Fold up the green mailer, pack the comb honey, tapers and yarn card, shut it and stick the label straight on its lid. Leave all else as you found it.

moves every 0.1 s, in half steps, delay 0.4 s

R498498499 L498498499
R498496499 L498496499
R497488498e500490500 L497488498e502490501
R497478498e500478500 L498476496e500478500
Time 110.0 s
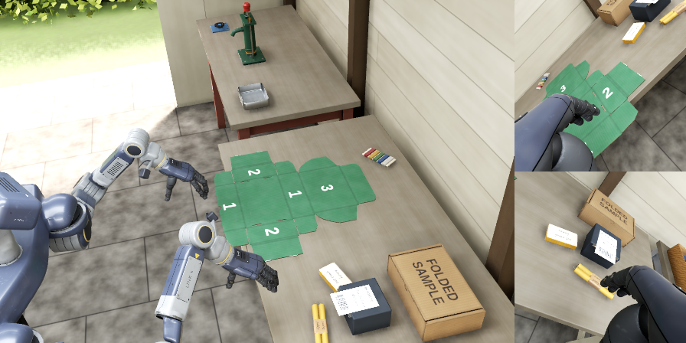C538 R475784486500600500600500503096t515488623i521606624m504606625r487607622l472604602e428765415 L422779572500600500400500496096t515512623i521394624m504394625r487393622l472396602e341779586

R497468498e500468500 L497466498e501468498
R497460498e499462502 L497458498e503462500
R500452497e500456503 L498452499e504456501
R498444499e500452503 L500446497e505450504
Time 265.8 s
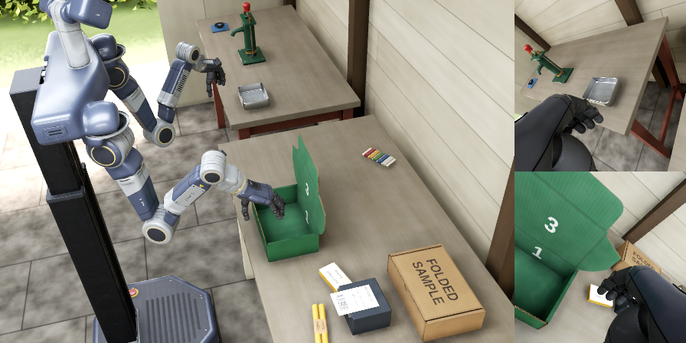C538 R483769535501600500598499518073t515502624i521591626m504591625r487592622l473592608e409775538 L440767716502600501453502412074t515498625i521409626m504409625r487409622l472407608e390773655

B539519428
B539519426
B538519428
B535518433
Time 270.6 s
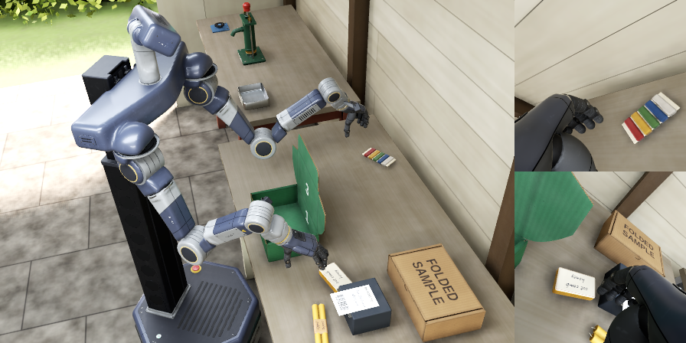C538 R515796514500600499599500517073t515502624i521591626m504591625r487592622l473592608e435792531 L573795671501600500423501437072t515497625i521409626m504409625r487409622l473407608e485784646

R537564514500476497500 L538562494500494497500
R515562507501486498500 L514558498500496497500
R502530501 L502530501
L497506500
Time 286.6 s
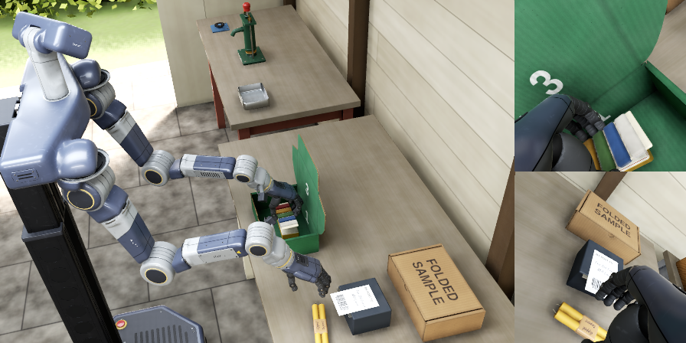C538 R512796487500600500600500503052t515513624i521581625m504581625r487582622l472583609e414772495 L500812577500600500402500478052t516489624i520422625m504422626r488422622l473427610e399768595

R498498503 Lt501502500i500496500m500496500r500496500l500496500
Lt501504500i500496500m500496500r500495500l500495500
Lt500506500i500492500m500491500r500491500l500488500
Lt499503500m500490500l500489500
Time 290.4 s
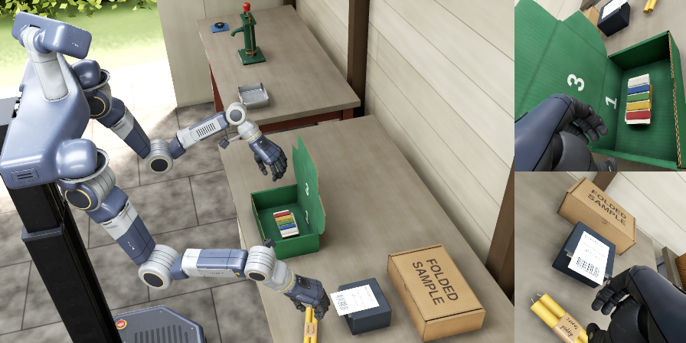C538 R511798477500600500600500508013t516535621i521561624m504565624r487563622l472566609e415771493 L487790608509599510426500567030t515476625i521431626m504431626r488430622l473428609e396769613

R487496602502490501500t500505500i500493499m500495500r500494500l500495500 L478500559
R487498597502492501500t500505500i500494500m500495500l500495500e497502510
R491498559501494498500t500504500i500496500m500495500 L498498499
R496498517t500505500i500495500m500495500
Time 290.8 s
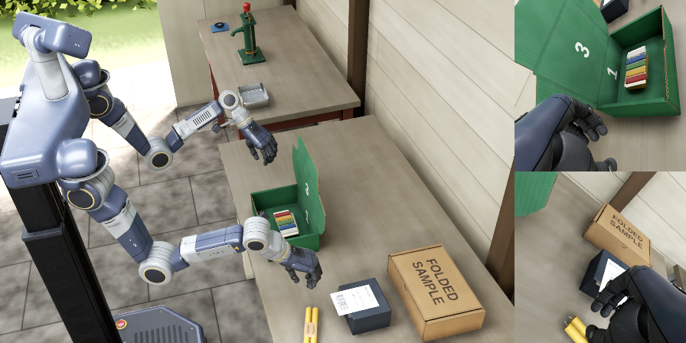C538 R508793501500600499599500517014t515531624i521560626m504561626r487556622l472559609e412773498 L479791634510599510426501567030t515476625i521431625m504431626r488430622l473428609e393769620

Rt500505500m500495500
Rt500505500
Rt500505499i500496499m500498499
Rt501512496i499493497m500496498
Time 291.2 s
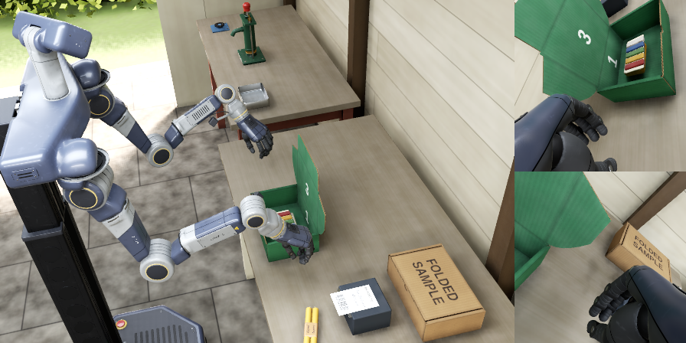C538 R506793517500600500598500522003t515537624i521554626m504556626r487551622l472553609e411773500 L477791639509599510426501567030t515476625i521431625m504431626r488430622l473428609e393769621

Rt501510497m500497499
R500500497t500504499i500497499m500499500
Rt501503499i500497499
hold
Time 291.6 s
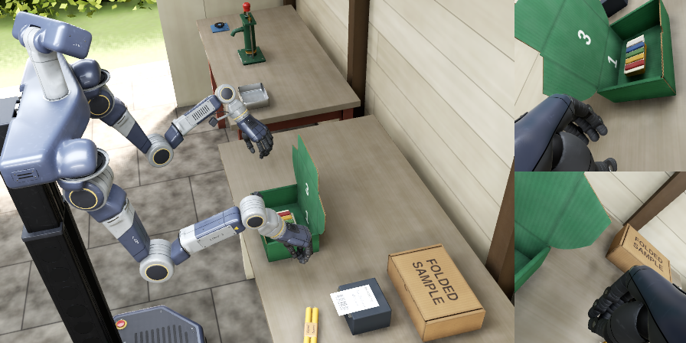C538 R506793517500600500598500522000t515541625i521552626m504551625r487551622l472553609e411773500 L477791639509599510426500567030t515476625i521431625m504431626r488430622l473428609e393769621

Rt501503499
hold
Ri500497499
hold
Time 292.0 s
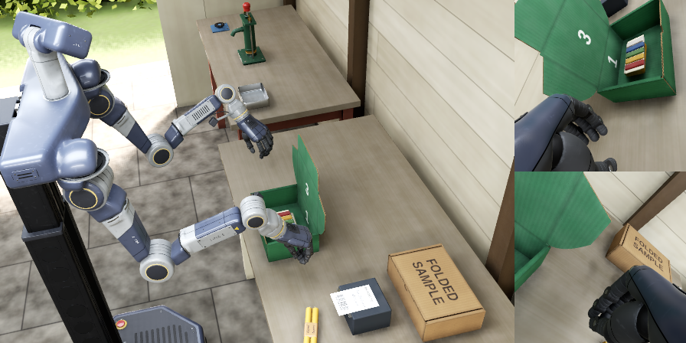C538 R506793517500600500598500522000t515542624i521551626m504550625r487551622l472553609e411773499 L477791639509599510426500567030t515476625i521431625m504431626r488430622l473428609e393769621

hold
hold
hold
hold
hold
hold
hold
hold
hold
hold
Ri499497499
hold
hold
hold
hold
hold
Ri500497499
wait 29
R502502453500510500500m500501500l500501500
R508508407500520500500t500494500i500506501m500509501r499509501l498508501
R510510388500524500500t500479501i501521501m499523501r499521501l498521502
R509510389500524500500t501475501i500528500m500525501r500524500l499525501
R508514391500524500500t500477500i499522499m500517500r501522499l501519499
R507526398500524500500t500487499i499512498m501512499
R506552423498522499500l502506498
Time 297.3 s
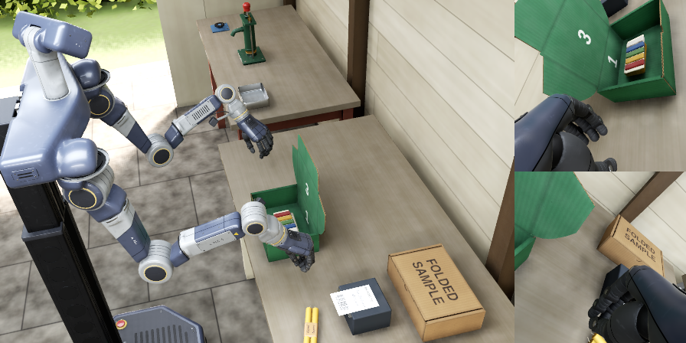C538 R507794507500600500599500515000t515541624i521553626m504552625r487553622l472555610e411773498 L477791639509599510426500567030t515476625i521431625m504431626r488430622l473428609e393769621

R503570448498516499500l501504499
R500552477500508500500i500501500
hold
hold
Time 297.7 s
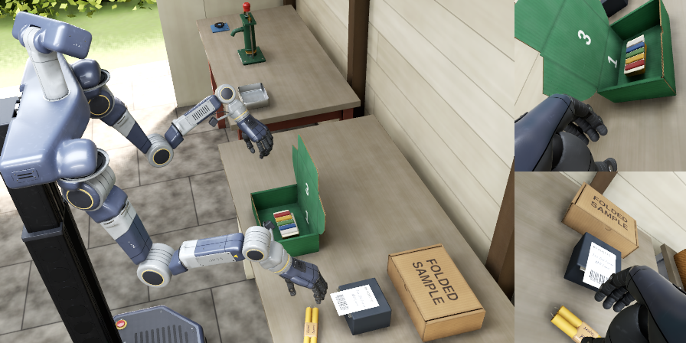C538 R510798484500600501600500497049t515514625i521580626m504577626r487581622l471580610e412773495 L477791639509599510426500567030t515476625i521431625m504431626r488430622l473428609e393769621

R497498500
R498504499
R504532498498502499500
R508562496
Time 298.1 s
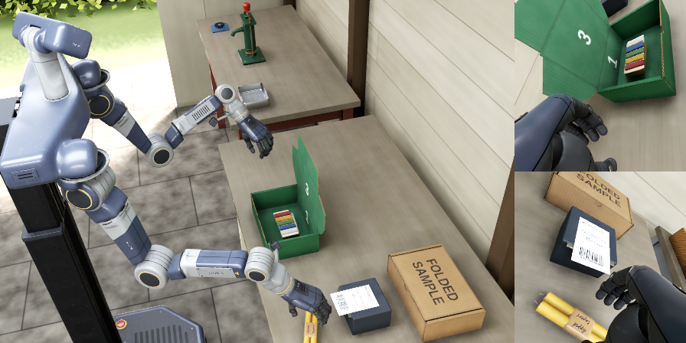C538 R511808477500600501599501489055t515512624i521582625m504582625r488583622l472584609e411773494 L477791639509599510426500567030t515476625i521431625m504431626r488430622l473428609e393769621

R507572498
R504562498t500505500i500496500m500496500r500496500l500495500
R500540500i500495500m500495500r500495500 L497498500
R497518500t500505500i500495500m500495500r500495500l500495500
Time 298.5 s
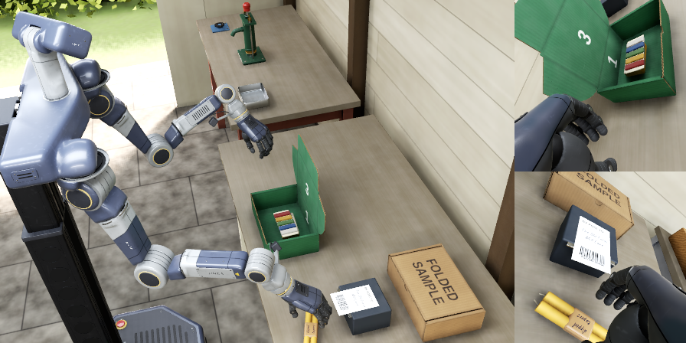C538 R511811477500600500599500489055t515512624i521582625m504582625r488583622l472584609e410773494 L477791639509599510426500567030t515476625i521431625m504431626r488430622l473428609e393769621

R497504500i500499500m500499500r500496500
R497500500500502500500t500508499i500496500m500498500
Rt500504500i500495500m500495500r500495500l500495500
Rt500504500r500495500l500495500
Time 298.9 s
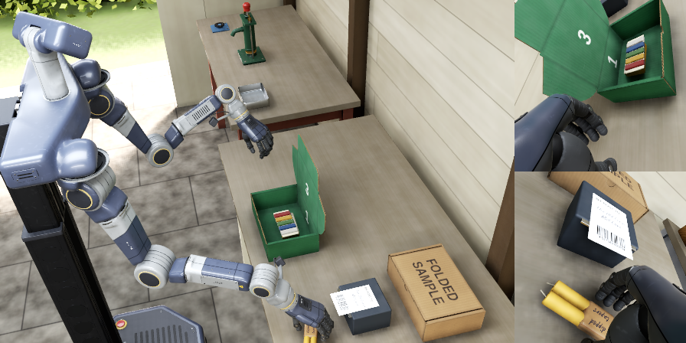C538 R512824477500600500599500489048t515515624i521579625m504579625r488579622l473580609e410773494 L477791639509599510426500567030t515476625i521431625m504431626r488430622l473428609e393769621

Rt500503500i500496500m500495500r500494500l500495500
Rt500504500i500496500m500495500r500494500l500495500
Rt500499500i500496500m500498500r500499500l500495500
Rt500506499i500498500r500498499
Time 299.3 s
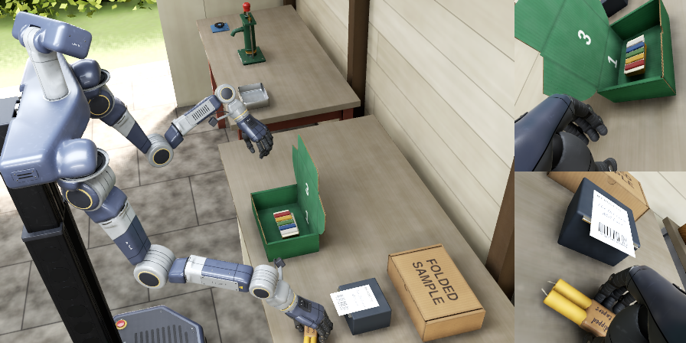C538 R512825477500600500599500488038t515521624i521574625m504575625r488575622l473577609e410773495 L477791639509599510426500567030t515476625i521431625m504431626r488430622l473428609e393769621

Rt500514497i500496499m500498499r500498499
Rt501521495i500493498m500497498r500497499
R498496499t501519495i500492498m500496498
R498486499t500519496i500490498m500494499l500498500
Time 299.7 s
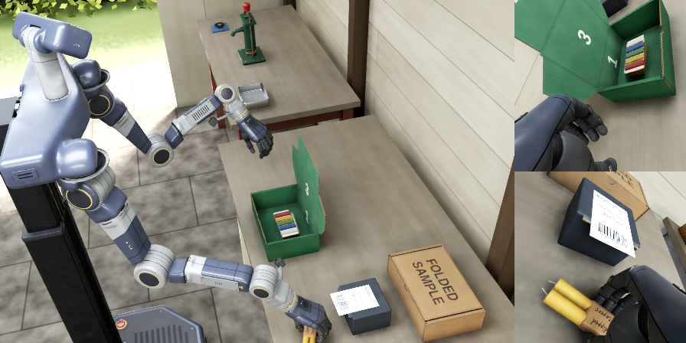C538 R512825477500600500599500488034t515521625i521571625m504570626r488570622l473570609e410773495 L477791639509599510426500567030t515476625i521431625m504431626r488430622l473428609e393769621

R498472499t500518496m500494499
R499450502l500499500
R499432502
R499422502
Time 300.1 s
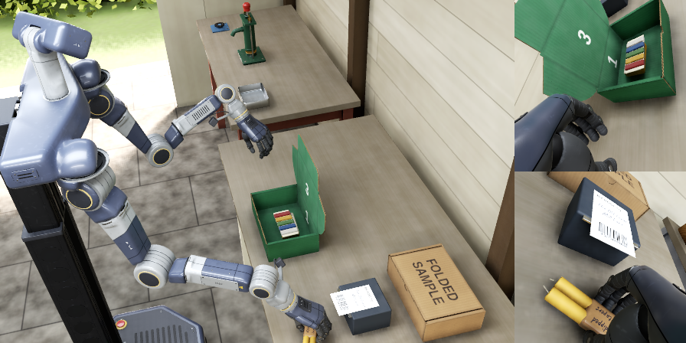C538 R512825477500600500599500488032t516524624i521571625m504571625r487570622l473569609e410773495 L477791639509599510426500567030t515476625i521431625m504431626r488430622l473428609e393769621

R497422500500498500500
R497424507500494500500
R493430518500488500500
R490444538500486500500
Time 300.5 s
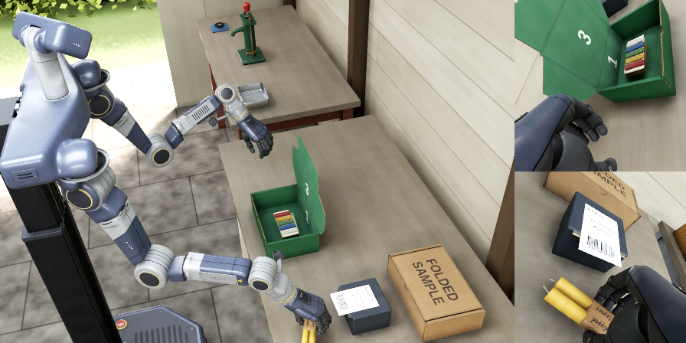C538 R512815477500600500599500488032t516524624i521571625m504570625r487570622l473567609e411773495 L477791639509599510426500567030t515476625i521431625m504431626r488430622l473428609e393769621

R485462557500486500500
R483480569500484500500
R483492569502486501500
R489498542502492501500
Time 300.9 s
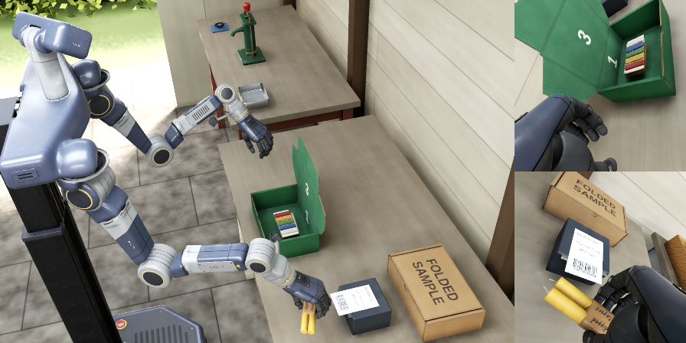C538 R512799479501600499600499492032t516524624i521571625m504570625r487570622l473567609e413772494 L477791639509599510426500567030t515476625i521431625m504431626r488430622l473428609e393769621

hold
Rt499518495
R498500499500500500500
R498498506
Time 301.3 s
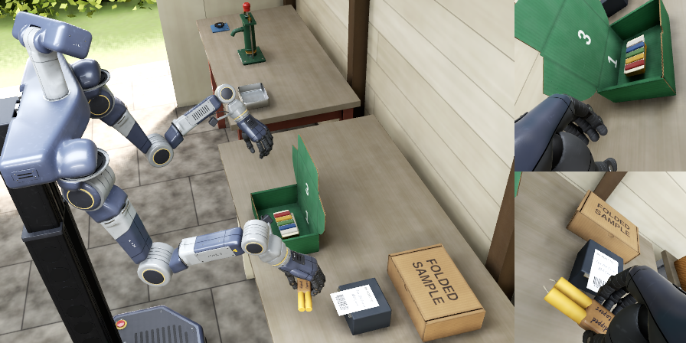C538 R509794493500600500600500504032t516524624i521571625m504570625r487570622l473567609e411773497 L477791639509599510426500567030t515476625i521431625m504431626r488430622l473428609e393769621

R493498543500498500500
R489498581500496500500
R487500597500494500500
R488500598500494500500
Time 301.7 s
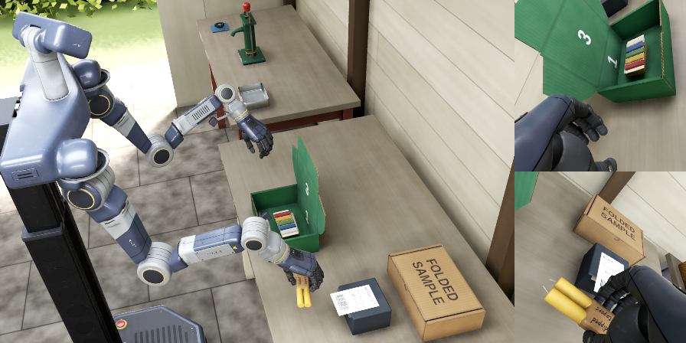C538 R509794494500600500600500504032t516524624i521571625m504571625r487570622l473567609e411773497 L477791639509599510426500567030t515476625i521431625m504431626r488430622l473428609e393769621

R488500598500494500500
R488500598500494500500
R488500598500494500500
R488500598500494500500
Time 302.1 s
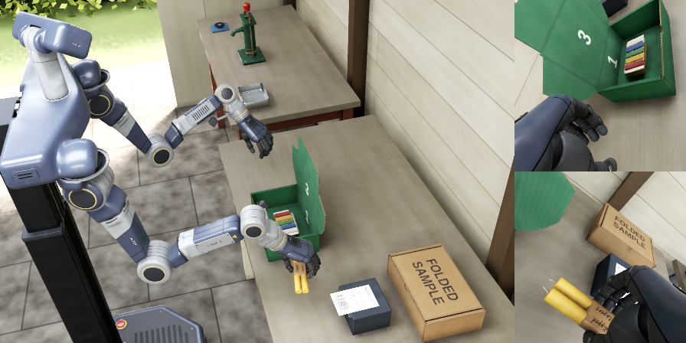C538 R507794508500600500600500507032t516524624i521571625m504571625r487570622l473567609e410774499 L477791639509599510426500567030t515476625i521431625m504431626r488430622l473428609e393769621

R488498598501496498500
R488498598501496498500
R488500595500494500500
R488500595500494500500
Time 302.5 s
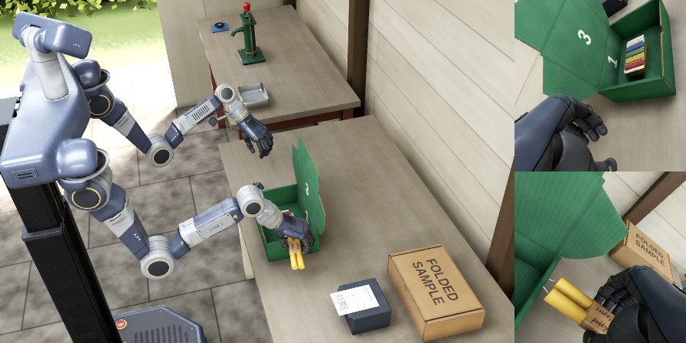C538 R504795532500600499599500512032t516524624i521571625m504571625r487570622l473567609e411773505 L477791639509599510426500567030t515476625i521431625m504431626r488430622l473428609e393769621

R488500598500494500500
R489502597501494498500
R489514591503494500500
R490534579
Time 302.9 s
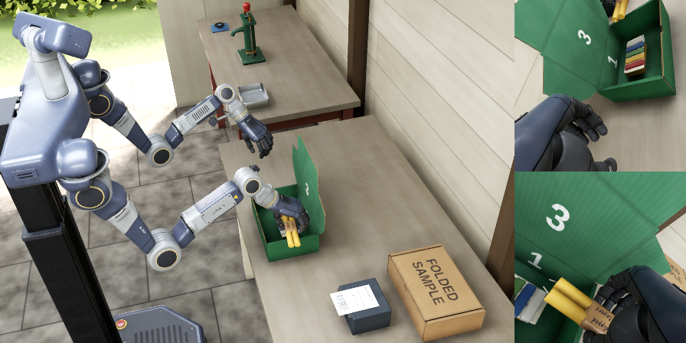C538 R502795551500600499599500515032t516524624i521571625m504571625r487570622l473567609e414772509 L477791639509599510426500567030t515476625i521431625m504431626r488430622l473428609e393769621

R492562548500496500500
R495582519
R498576503
R498554496t499514497i499492499m500495499r501498500
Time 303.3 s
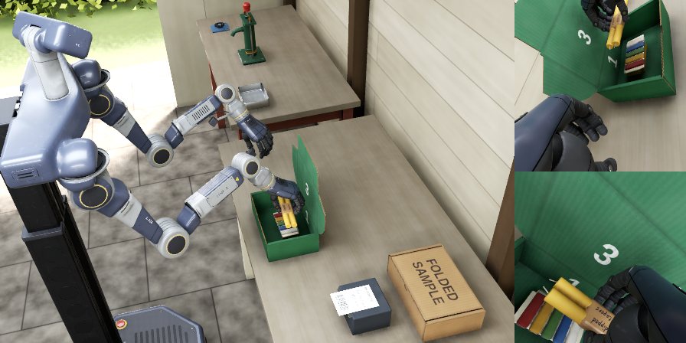C538 R500797572500600500598500520032t516524624i521571625m504571625r487570622l473567609e418768517 L477791639509599510426500567030t515476625i521431625m504431626r488430622l473428609e393769621

R498526496t499505499i500497499m500498499r500499500
Rt500499500i500501500m500501500r500501500l500501500
Rt500498500i500502500m500502500r500502500l500503500
Rt500497500i500503500m500504500r500504500l500504500
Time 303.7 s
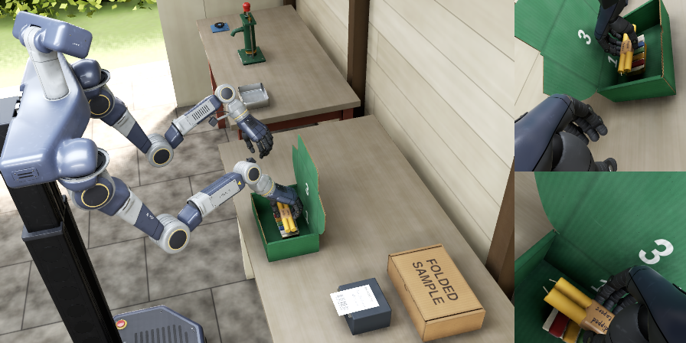C538 R499812580500600499598500521032t516524624i521571625m504570625r487570622l473567609e417768519 L477791639509599510426500567030t515476625i521431625m504431626r488430622l473428609e393769621

Rt500496500i500504500m500505500r500505500l500505500
Rt500492500i500506500m500508500r500507500l500511500
Rt500491500m500505500
R497502498t500492500m500502500l500507500
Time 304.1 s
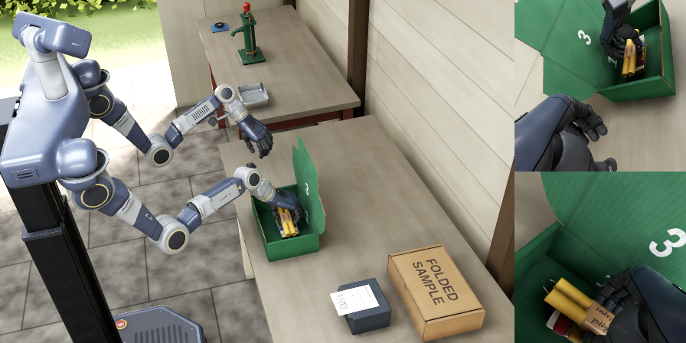C538 R499815580500600500598500521035t515522624i521572626m504572625r487571622l473568609e417768519 L477791639509599510426500567030t515476625i521431625m504431626r488430622l473428609e393769621

Rt500496500
R498490499t500499500
R500452497t500501500
R500414497500498500500t500502500
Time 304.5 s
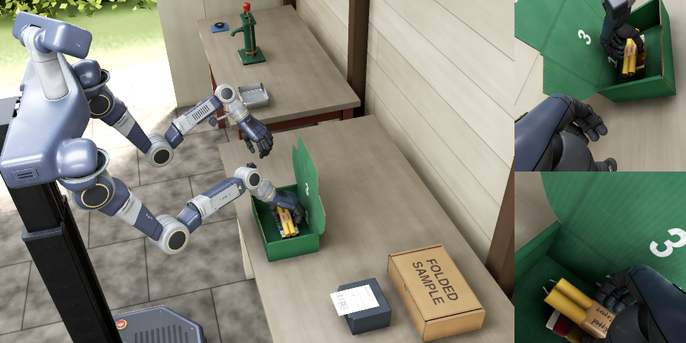C538 R499816579500600499598500521050t515514624i521579626m504579625r487579622l473580609e417768519 L477791639509599510426500567030t515476625i521431625m504431626r488430622l473428609e393769621

R495410491500490497500t500502500
R490430484498482496500t500502500
R488460477495474496500
R487478474495468493500t500504500i500496500m500496500r500495500l500496500e497510469
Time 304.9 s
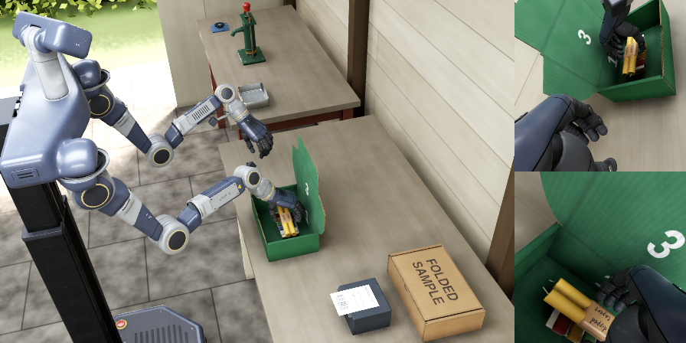C538 R499812579500600499598500521051t515512624i521579625m504579625r487579622l473581609e417768519 L477791639509599510426500567030t515476625i521431625m504431626r488430622l473428609e393769621

R486490473495464493500t500506500i500495500m500495500l500490500e490512464
R485494470495462493500i500495500m500495500r500495500l500496500
R487496469495464493500t500504500i500495500m500495500r500494500l500496500
R488496470495464493500t500503500i500495500m500495500l500498500
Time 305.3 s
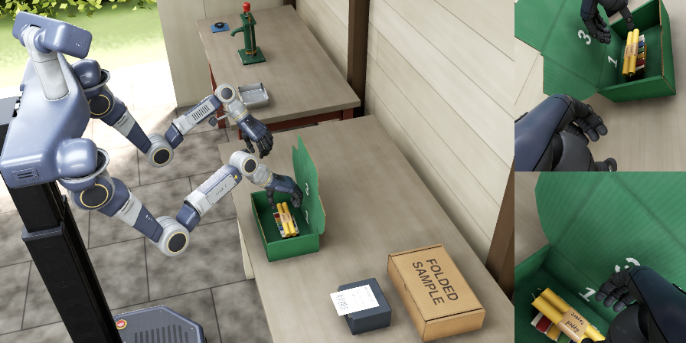C538 R498797577503600498594498533049t515514624i521579625m504579625r487579622l473582609e417768516 L477791639509599510426500567030t515476625i521431625m504431626r488430622l473428609e393769621

R491496470495464493500t500504500l500497500
R492498468496464492500t500501500i500499500m500499500 L499500494500502500500
R495500468496462492500t500507499i500496499m500498499 L505504478502512497500
R498500468495462493500t500501500i500498500m500499500 L511508458505524494500
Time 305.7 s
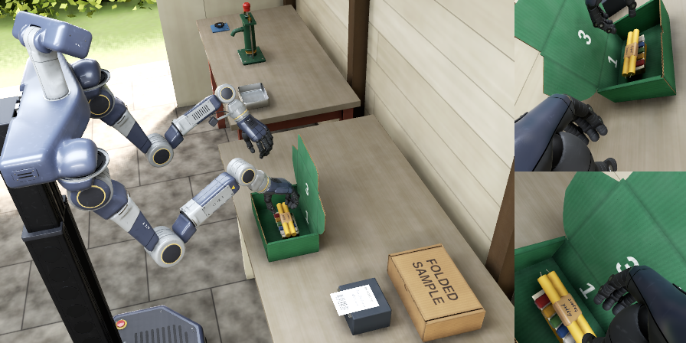C538 R495795570510599496580495560036t515520624i521572626m504572625r487571622l473574609e414772508 L477791639509599510426500567030t515476625i521431625m504431626r488430622l473428609e393769621

R501502467495464493500t500506499i500496499m500498499 L513510449506530492500
R505504468495464493500t499499500i500502500m500501500 L513512446505530491500
R505504468495464493500 L513512449505528491500
R505502468495464493500 L513512449505528491500
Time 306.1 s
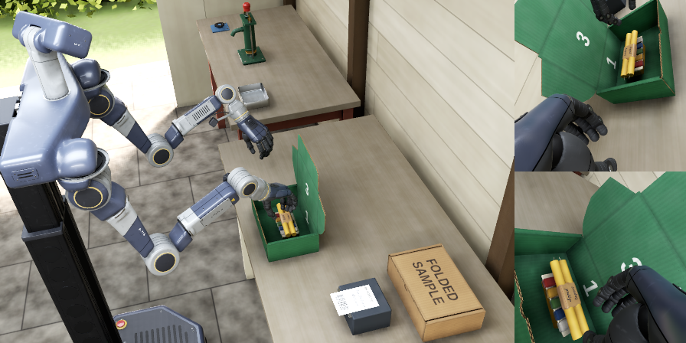C538 R495795564516599496562493578030t516524624i521569625m504569625r488570622l473572609e412773504 L478791637511599510428501570030t515476625i521431625m504431626r488430622l473428609e393769621

R507502469495464493500 L513512449505530491500
R509504469495464493500 L514514450503530493500
R508506471495462493500 L518516455503528493500
R511508473493462492500 L521520458505528491500
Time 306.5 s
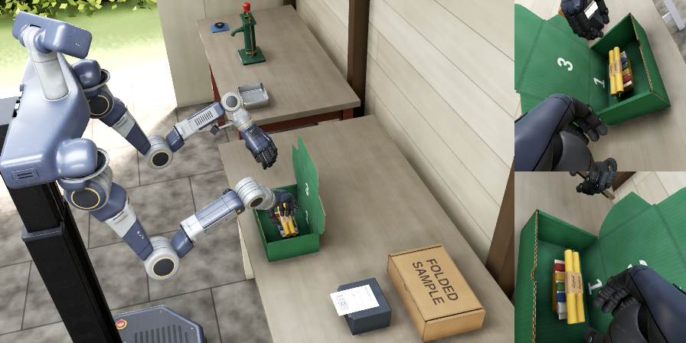C538 R496796558522598498538494592028t515526624i521568625m504569625r488569622l473572609e413772501 L481794626519598511445501584030t515476625i521431625m504431626r488430622l473428609e394769619

R515512478495464491500 L528528458503524493500
R518516484496464492500 L533532465504516495500
R526524490497468495500 L522520479502510497500
R532528495497476495500 L506506492
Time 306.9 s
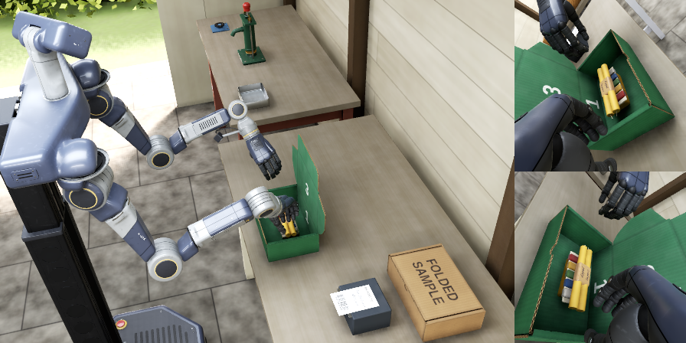C538 R498797551527596501511496599029t515525624i521569625m504570625r488569622l473572609e417771498 L486797616527596509465501594030t515476625i521431625m504431626r488430622l473428609e396768618

R521518499498486496500
hold
hold
hold
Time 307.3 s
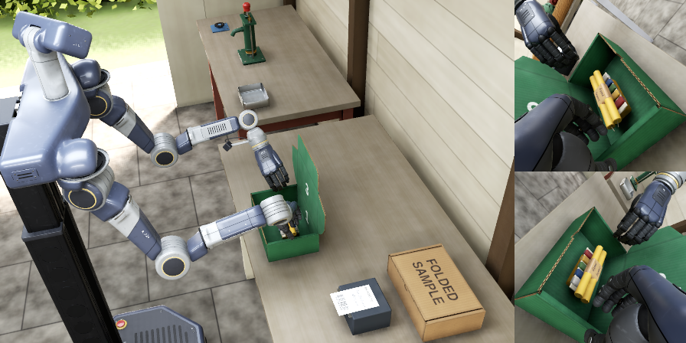C538 R503801548531595506485499599029t515525624i521569625m504570625r487569622l473572609e424767496 L492803608531595508478499598030t515476625i521431625m504431626r488430622l473428609e400766617

R494462475t500494500i500505500m500505500r500506500l500505500 L482456493t500504500i500496500m500496500r500496500l500496500
R492426453500502500500t500486500i500514500m500514500r500514500l500514500 L470418486498498499500t500512500i500488500m500488500r500488500l500490500
R492430453507512501500t500478500i500521500m500521500r500516500l500519499 L469412481495494496500t500519500i500481500m500481500r500483500l500482499
R495456468516522500500t500481500i500518500m500518500r500518500l500516498 L478426480492490494500r500486500
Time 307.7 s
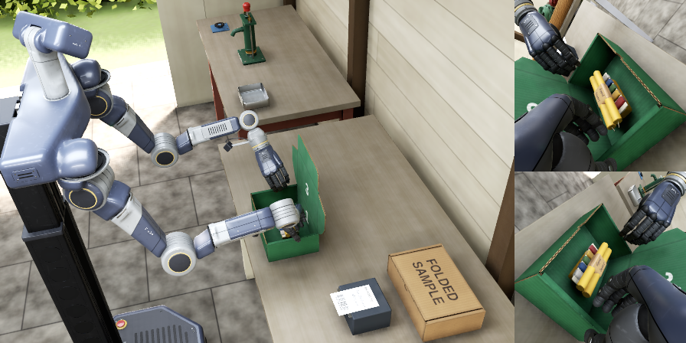C538 R506803548532594507478500598029t515525624i521569625m504570625r487569622l473572609e427764497 L492803608532595508479499598030t515476625i521431625m504431626r488430622l473428609e400766617

R500472477520528501500 L488446483488482490500r500491500l500492499
R504476483523530500500l500504499 L496464486483476486500
R504478483524530499500 L499472489480474484500l500499500
R504480483521530499500 L499472489481474482500
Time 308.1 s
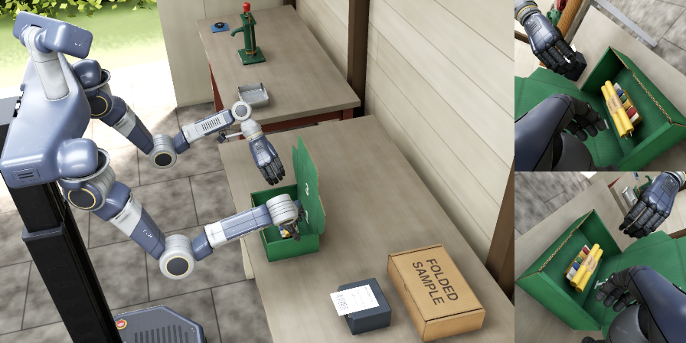C538 R505792541533594508482498598056t515512624i521583625m504583625r487582622l473586610e426765494 L488790606533594507477501597053t515487625i521419625m504419626r488419622l472417610e398768617

R504480483521530499500 L498472486481474482500
R507482482522530498500 L501472483481474482500
R509482482524532499500 L503472484481472482500
R509482482523532500500 L504474485481472482500
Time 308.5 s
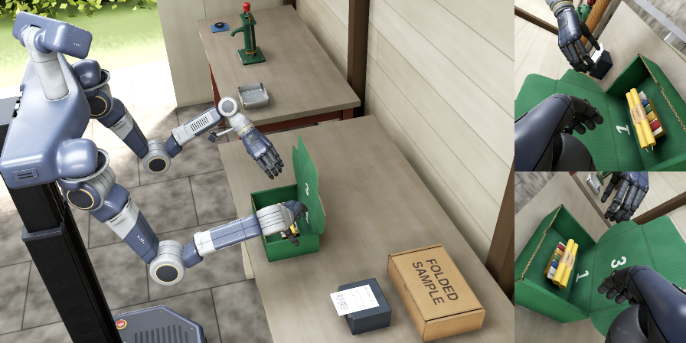C538 R506787537535592516504482598077t515500624i521593625m504593625r487594622l473594607e419769493 L487781602541591502462515591069t515495625i521411625m504411626r487410622l472409608e392771613

R508482483521530499500 L504474485481474482500
R510484485522530498500 L503474484481474482500
R510484485522530498500 L503474484481474482500
R511484483521530499500 L504474483481474482500
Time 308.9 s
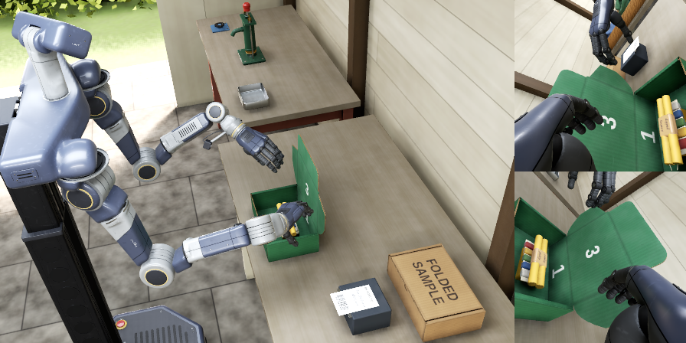C538 R508782532541588523529463589078t515500624i521593625m504593625r487594622l473593608e411773494 L488774599554584499446536576070t515495625i521411625m504411626r487410622l472408608e381776608

R511484483521530499500 L504474483481474482500
R512484484521532499500 L505476484481474482500
R514486488524532499500 L505476484483472483500
R516486490524530499500 L507476485483472483500
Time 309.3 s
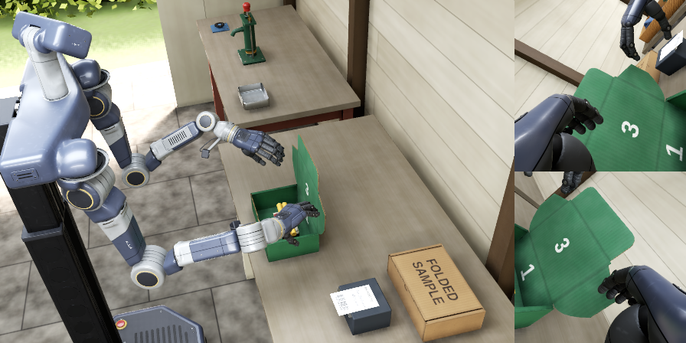C538 R511779529547584528547450573078t515500624i521593625m504593625r487594622l473593608e405775496 L490768595565576499439553558070t515495625i521411625m504411626r487410622l472408608e373778605

R519490492521530499500 L511476486481474482500
R521492496521530499500 L514478486480474484500
R518494499520528498500 L516484487481476485500
R517496501517524498500 L519486489484478485500
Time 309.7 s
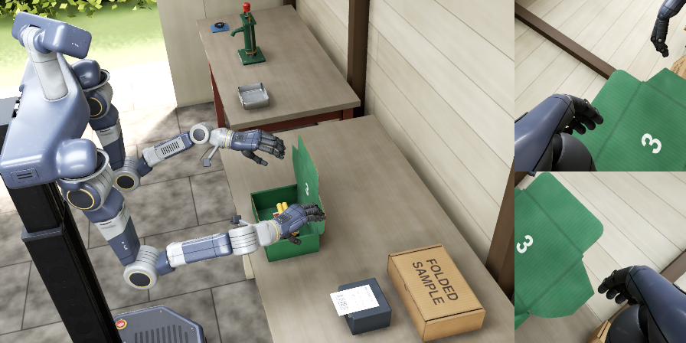C538 R515776526554579530561439550078t515500624i521593625m504593625r487594622l473593608e400777498 L492762592574567504436568537070t515495625i521411625m504411626r487410622l472408608e368778603

R525500507514520498500 L518490494486480486500
R543508519508512499500 L519492495487480487500e513496462
R556512529503506500500 L521494496487480487500
R570518538 L529498495484480488500
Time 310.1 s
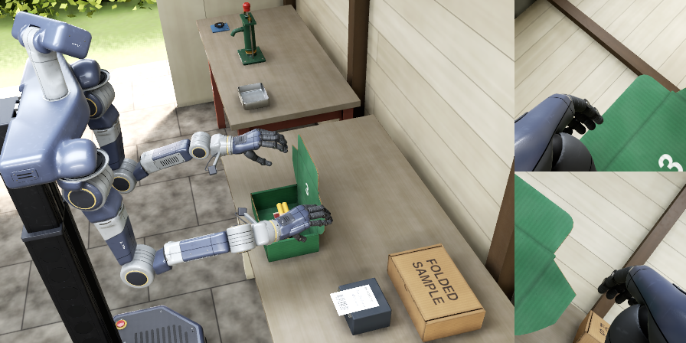C538 R519774525560574529569433528078t515500624i521593625m504593625r487594622l473593608e398777499 L495758589580560508440578517070t515495625i521411625m504411626r487410622l472408608e368778601

R582522545 L541502500484480488500
R564518536 L561502500490486490500
R529506515 L584502503
L572500503
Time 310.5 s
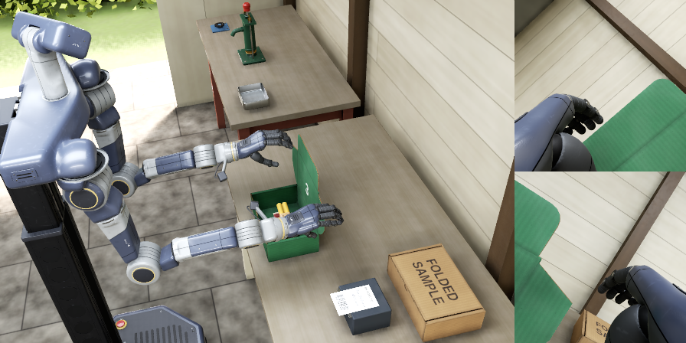C538 R528776529563572528571431516078t515500624i521593625m504593625r487594622l473593608e403776501 L500757588584553514446584501070t515495625i521411625m504411626r487410622l472408608e370778593

L530496504
hold
L494496501
hold
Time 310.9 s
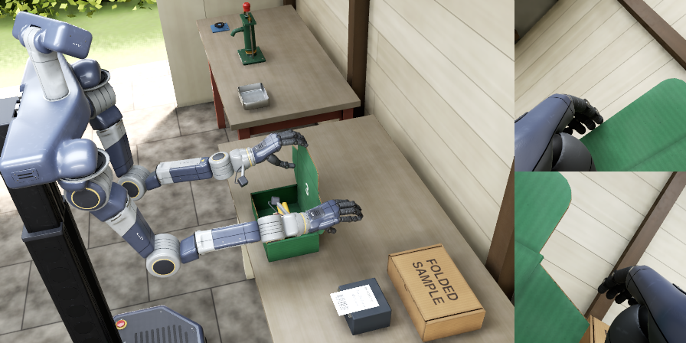C538 R542780535563572528571431516078t515500624i521593625m504593625r487594622l473593608e415771503 L514758588585549519452587489070t515495625i521411625m504411626r487410622l473408608e382774586

R499500502
hold
R499500504
hold
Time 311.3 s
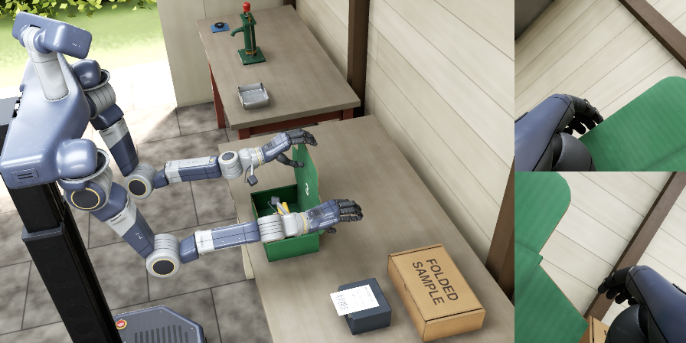C538 R541779535564572528571431516078t515500624i521593625m504593625r487594622l473593608e415771503 L518757588585549519453587490070t515495625i521411625m504411626r487410622l472408608e386772585

hold
hold
L499518502501498493500
L500536500503498487500
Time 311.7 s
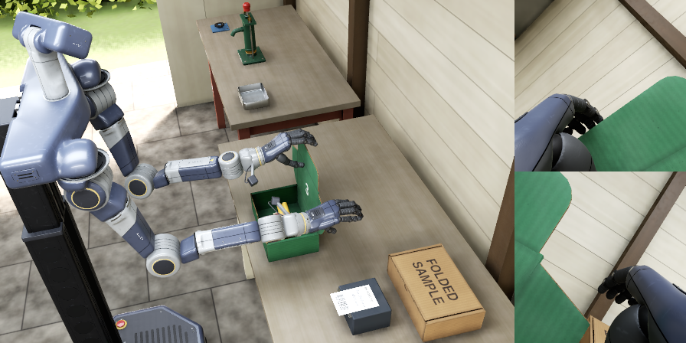C538 R542780536563572528571431516078t515500624i521593625m504593625r487594622l473593608e415771503 L518758588585549519452587490070t515495625i521411625m504411626r487410622l472408608e386772585

L494530501505500478500
L488512498505500468500
L484510497506500464500l500502501
L484512497509502463500l500504501
